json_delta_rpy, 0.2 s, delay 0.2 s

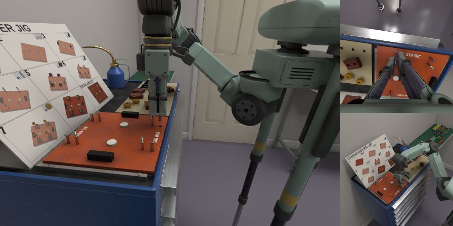R 523 162 72, 0 0 -100, -15 99 0, 7. Base. Camera 448 582 260, 9 -90 -43, -99 -11 3

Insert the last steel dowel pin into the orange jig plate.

{"arm": {"position": {"x": -0.2, "y": 0.1, "z": -1.1}, "grip": 0.00}}
